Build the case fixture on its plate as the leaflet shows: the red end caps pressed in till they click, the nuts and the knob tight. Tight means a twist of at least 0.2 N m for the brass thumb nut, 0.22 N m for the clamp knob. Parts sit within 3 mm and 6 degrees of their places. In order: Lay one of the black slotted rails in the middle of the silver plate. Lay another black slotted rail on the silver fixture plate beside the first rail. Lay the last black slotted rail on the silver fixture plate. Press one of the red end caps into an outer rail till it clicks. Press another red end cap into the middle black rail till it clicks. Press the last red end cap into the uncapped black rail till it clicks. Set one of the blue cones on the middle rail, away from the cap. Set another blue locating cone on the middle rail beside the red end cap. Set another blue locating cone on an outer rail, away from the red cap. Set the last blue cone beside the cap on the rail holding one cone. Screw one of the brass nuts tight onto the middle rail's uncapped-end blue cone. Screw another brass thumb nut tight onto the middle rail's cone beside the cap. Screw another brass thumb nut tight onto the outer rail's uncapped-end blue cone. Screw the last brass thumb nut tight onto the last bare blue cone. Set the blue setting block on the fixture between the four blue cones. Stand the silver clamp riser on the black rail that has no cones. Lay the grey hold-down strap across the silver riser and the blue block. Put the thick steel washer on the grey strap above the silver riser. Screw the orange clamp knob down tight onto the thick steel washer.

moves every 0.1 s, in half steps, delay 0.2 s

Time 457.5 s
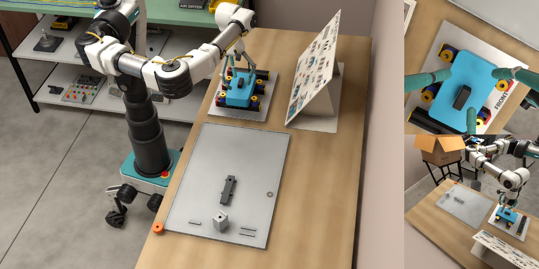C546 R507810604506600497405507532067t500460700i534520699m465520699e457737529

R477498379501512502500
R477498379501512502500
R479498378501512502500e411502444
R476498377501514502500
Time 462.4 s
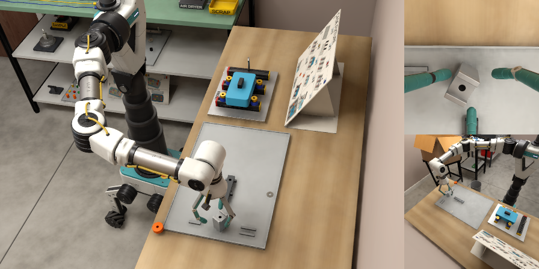C546 R483833470500600500430500571067t500460700i534520699m465520699e398750496

Ri490494501m510495501
hold
Ri489494501m510494501
Ri488494500m511493500
Ri488493499m511493500
Ri490494499m511494499
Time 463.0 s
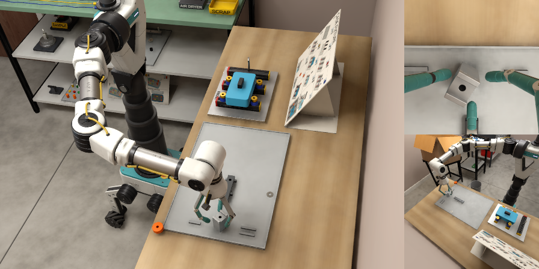C546 R483833470500600500430500571052t500460700i525514700m475515700e398750496

hold
hold
hold
Rt500511500
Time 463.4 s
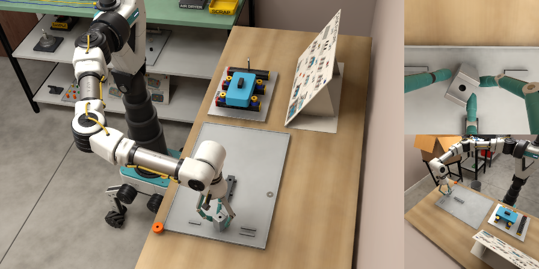C546 R483833470500600500430500571033t500460700i512507700m487507700e398750496

hold
hold
Rt500507499m501499500
Rt500510498i499497499m501497500
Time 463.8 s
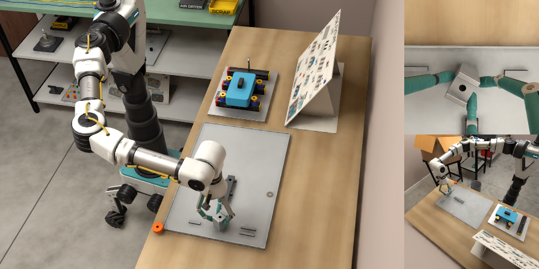C546 R483833470500600500430500571028t500467700i512507700m488508699e398750496

Rt500513498i498496499m501496500
Rt500514497i497494498m502494499
Rt500514498i497492498m502492499
Rt500514497i497489497m503490497
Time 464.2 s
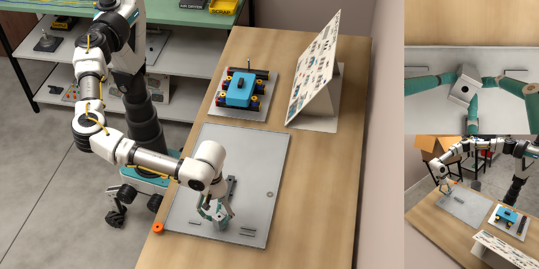C546 R483833470500600500430500571027t500470700i512509700m488509700e398750496

hold
hold
R499478503
R499456504
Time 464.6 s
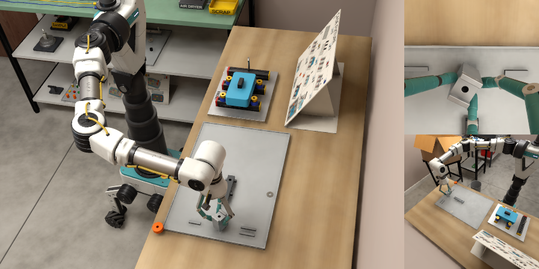C546 R483833470500600500430500571026t500470700i512508700m488508700e398750496

R499422504
R499398509
R502382523500494500500
R506380542500488500500
